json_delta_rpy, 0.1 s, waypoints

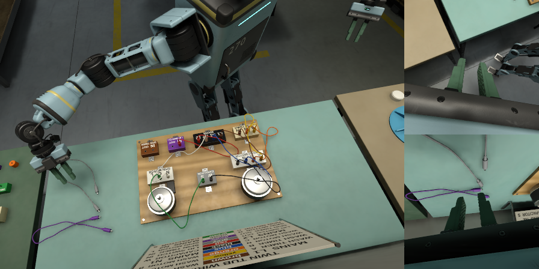R -18 -834 108, 56 -14 -82, 28 96 3, 23. L 378 343 230, 21 -53 -82, -93 -35 -1, 23. Base. Camera 546 -642 916, -37 30 -88, 70 71 -5

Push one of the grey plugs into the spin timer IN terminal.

{"right": {"position": {"x": 97.9, "y": -2.6, "z": -36.0}, "rotation": {"roll": -2.5, "pitch": -4.1, "yaw": 10.4}}, "left": {"position": {"x": 0.1, "y": -0.2, "z": -0.1}}, "base": {"forward": -0.2, "left": -0.4, "turn_left": 0.0}}
